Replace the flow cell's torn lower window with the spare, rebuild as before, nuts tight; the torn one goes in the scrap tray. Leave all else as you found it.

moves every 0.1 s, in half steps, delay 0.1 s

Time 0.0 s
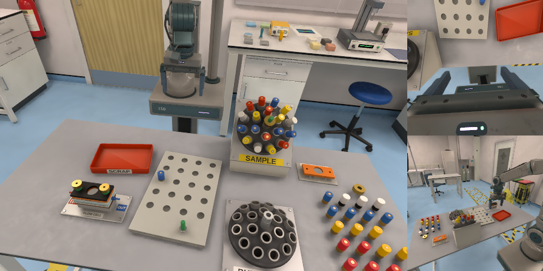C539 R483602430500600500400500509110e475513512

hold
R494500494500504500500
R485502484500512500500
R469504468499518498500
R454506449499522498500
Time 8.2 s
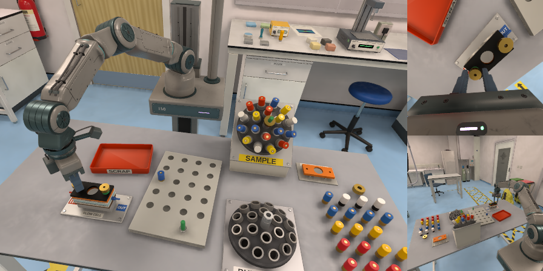C539 R414640360500600500563500422034e431564444

R502500499500622500500
R502500499500626500500
R500500500500626500500
R502500499500626500500
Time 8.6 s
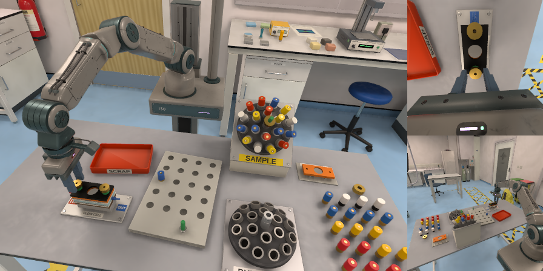C539 R413640361500600500483500401034e435562444

R503500501502628499500
R501500502502628499500
R500500500502626499500
R500500500500626500500
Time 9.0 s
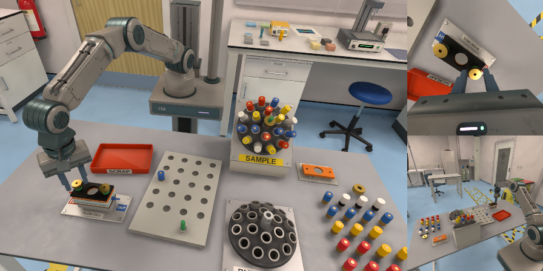C539 R414640360500600500412500452034e440561442

R500500500500626500500
R500500500500626500500
R500500500502626499500
R500500500502626499500
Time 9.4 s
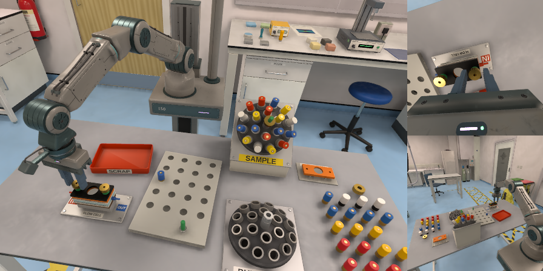C539 R414640360500600500408500538034e445560440

R500500500500626500500
R500500500500626500500
R500500500500626500500
R498500501502628499500
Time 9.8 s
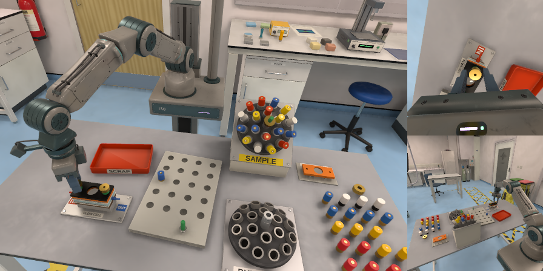C539 R414640360500600500472500596034e449561438

R500500500500626500500
R500500500500626500500
R500500500500626500500
R500500500500626500500
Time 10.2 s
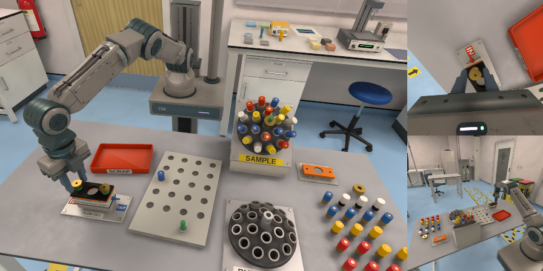C539 R414640360500600500558500582034e454562436

R500500500500626500500
R501500502500618500500
R500500500500578500500
R500500500
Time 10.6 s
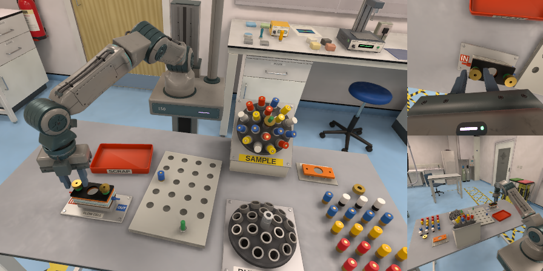C539 R414640360500600500599500511034e458563435

hold
R500500500500500500500
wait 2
R500500500500500500485
hold
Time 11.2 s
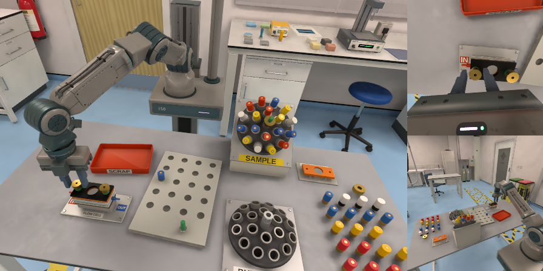C539 R414640360500600500600500505034e458564434

hold
hold
R500500500500492500500
R500500500500450500493
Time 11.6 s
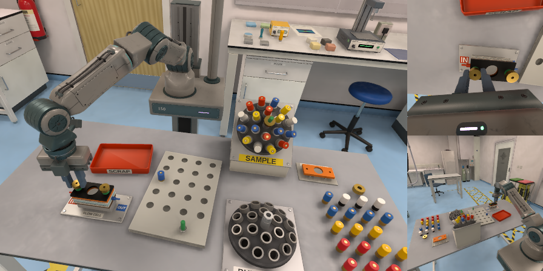C539 R414640360500600500600500505024e458564434

R500500500500404500504
R498498501500378500500
R498498501500374500500
R498498501500374500500
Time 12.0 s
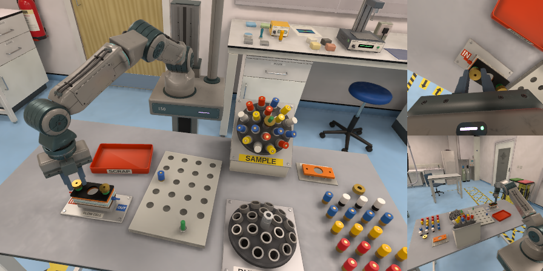C539 R414640360500600500575500566024e456563435

R500498500500374500500
R500498500500372500500
R500498500500372500500
R500498500499374498500
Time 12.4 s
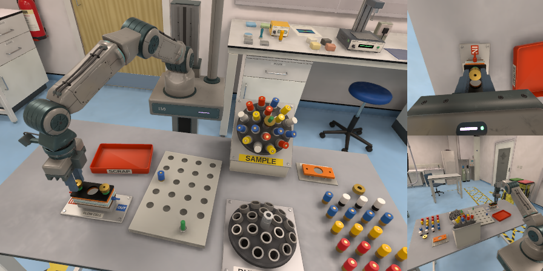C539 R414640360500600501495499600024e452561437

R500498500499374498500
R500498500500374500500
R500498500498374501500
R498498501498374501500
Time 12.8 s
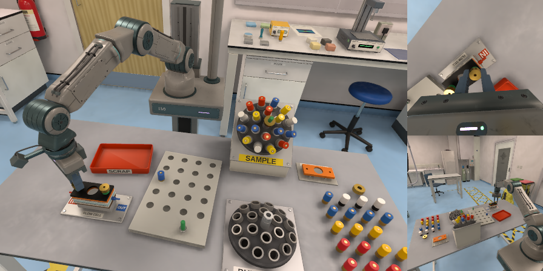C539 R414640360500600501419500559024e447561439

R498498501500372500500
R498498501499372498500
R498498501499374498500
R498498501500374500500
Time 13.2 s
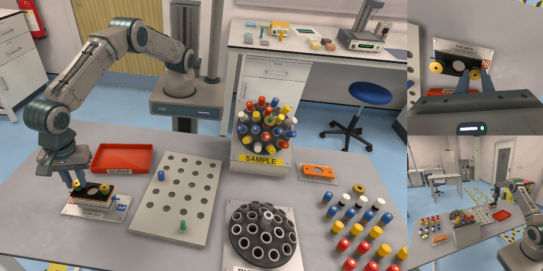C539 R414640360500600500404500473024e442561441

R498498501500374500500
R498498501500374500500
R498498501499374498500
R498498501499374498500
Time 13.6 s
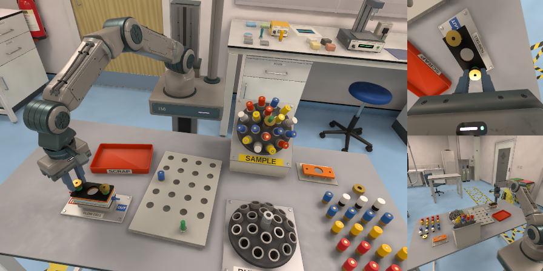C539 R414640360500600501461501408024e438561442

R498498501500372500500
R498498501498372501500
R498498501498382501500
R498498501498424501500
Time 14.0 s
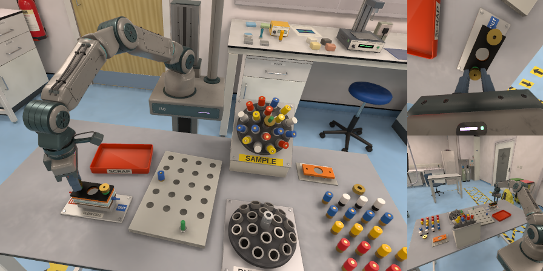C539 R414640360500600501547501412024e433563444

R498498501497478499510
R498498501499544498500e498498501
R500500500500596500500
R502502499500622500500
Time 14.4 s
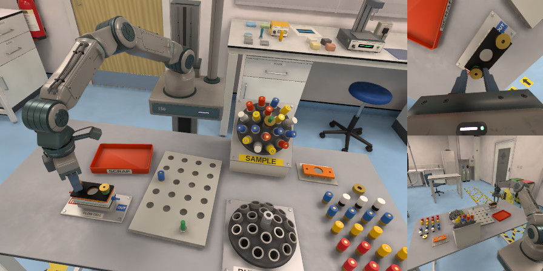C539 R413640361501600500548500412034e432563445

R503500498500626500500
R501498502500626500500
R500500500502626499500
R500500500502626499500
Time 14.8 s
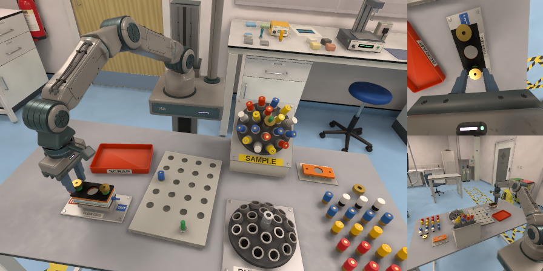C539 R414640361500600500462500408034e436561443

R502500499502626499500
R500500500500626500500
R500500500500626500500
R500500500500628500500
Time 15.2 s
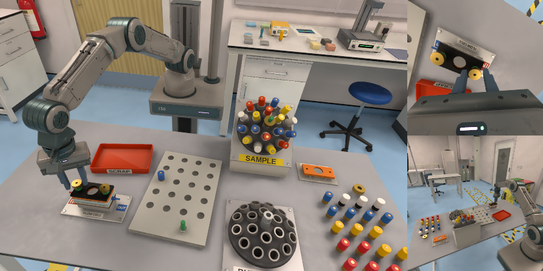C539 R414640360500600500404500472034e441561442

R500500500502628499500
R501500502502626499500
R500500500502626499500
R500500500500626500500
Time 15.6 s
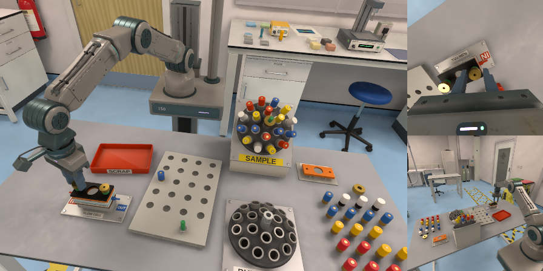C539 R414640360500600500418500558034e445560440

R500500500500626500500
R500500500500626500500
R500500500502626499500
R500500500502626499500
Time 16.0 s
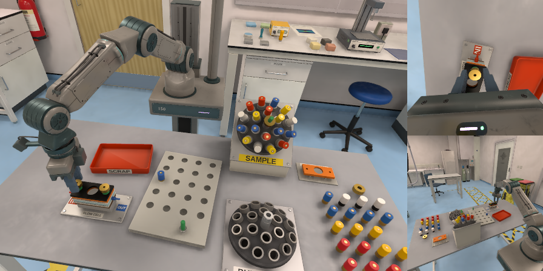C539 R414640360500600500494500600034e450561438

R500500500500626500500
R500500500500626500500
R501500502500626500500
R500500500500628500500
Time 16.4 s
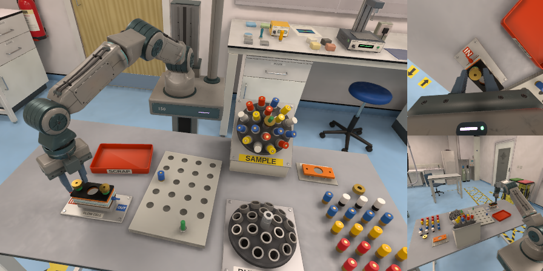C539 R414640360500600500574500567034e454562436

R500500500500618500500
R500500500500576500500
R500500500500522500486
R500500500500456500500
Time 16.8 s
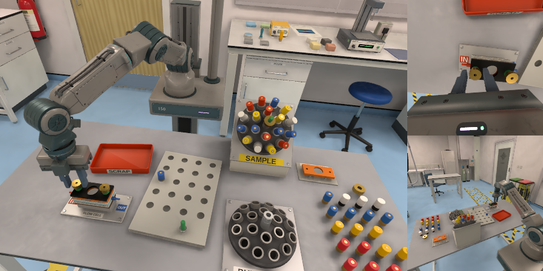C539 R414640360500600500600500506031e458563434

R500500500500404500500
R498500501500378500500
R498500501500374500493
R500500500500374500504
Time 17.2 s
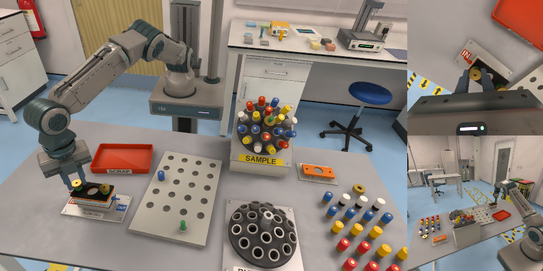C539 R414640360500600500575500566024e456562436

R500500500500374500500
R500500500498374501500
R500500500498374501500
R500498500500372500500
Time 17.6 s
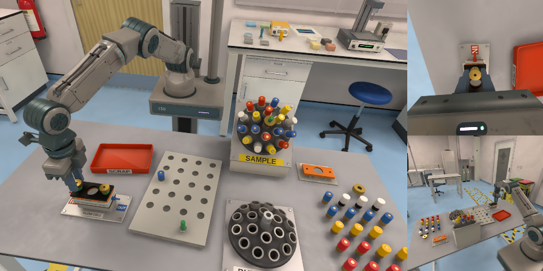C539 R414640360500600500496500600024e451561437

R500498500499372498500
R500498500499374498500
R498498501500374500500
R498498501500374500500
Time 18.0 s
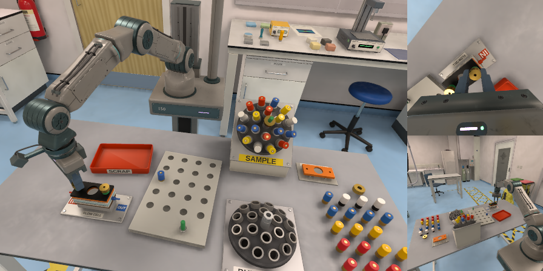C539 R414640360500600500419500559024e447560439

R498498501500374500500
R498498501500374500500
R500498500500374500500
R500498500500372500500
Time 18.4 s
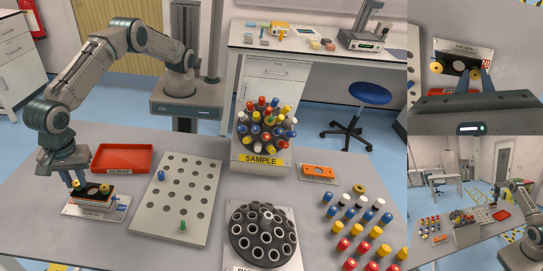C539 R414640360500600501404500474024e442561441

R498498501497372499500
R498498501499374498500
R498496501498374501500
R498496501498374501500
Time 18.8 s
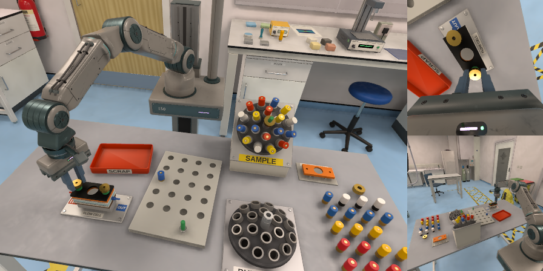C539 R414640360501600500461501408024e437561443

R498494501498374501500
R498494501498374501500
R498492501498380501500
R498492501500422500500
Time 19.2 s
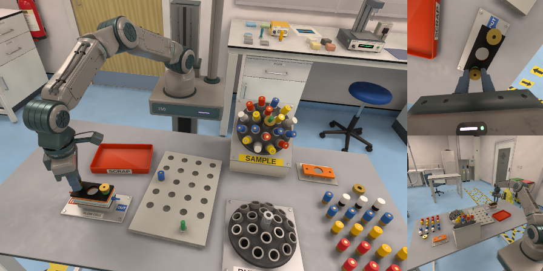C539 R414640360500600500547500412024e433562444

hold
hold
hold
R501498502500500500500
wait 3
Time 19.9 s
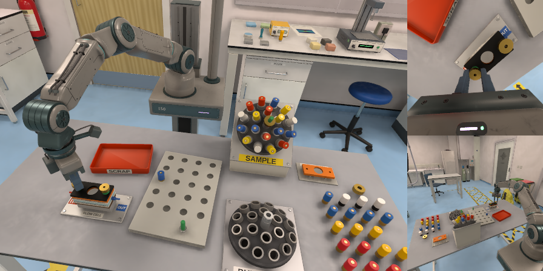C539 R414640360500600501567500426024e432563444

R500500500500500500500
hold
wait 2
R500500500500500500510
hold
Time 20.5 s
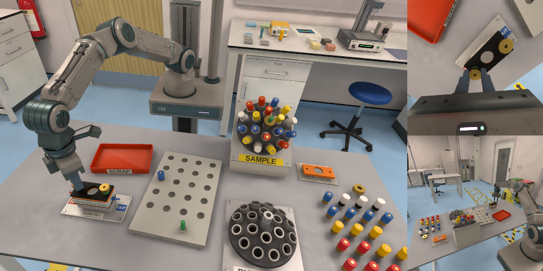C539 R414640360500600501567500426024e432564444

hold
hold
R500498500500512500500
R498496501500556500500
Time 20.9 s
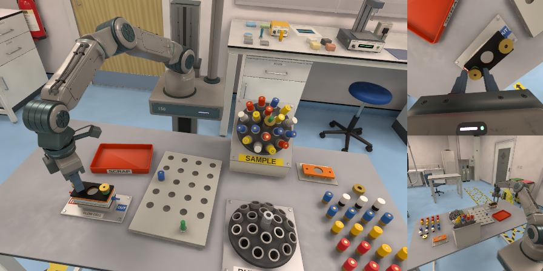C539 R414640360500600501566500425034e432564444

R498494501500600500500
R501496502500622500500
R502500499500626500500
R500500500500626500500
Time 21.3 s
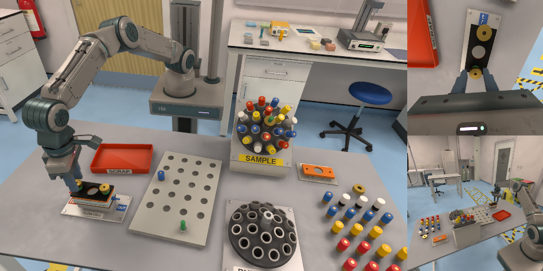C539 R414639361500600500504500400034e434562444

R500500500500626500500
R500500500500626500500
R500502500502628499500
R502500499502628499500
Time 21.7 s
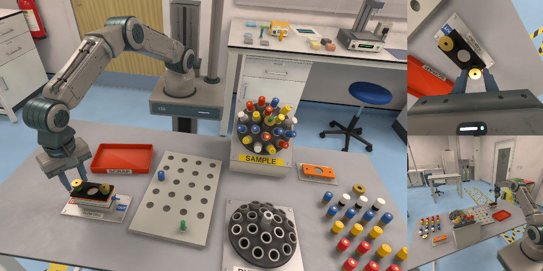C539 R414639360500600500424500435034e439560442

R500500500500626500500
R500500500500626500500
R500500500500626500500
R500500500502626499500
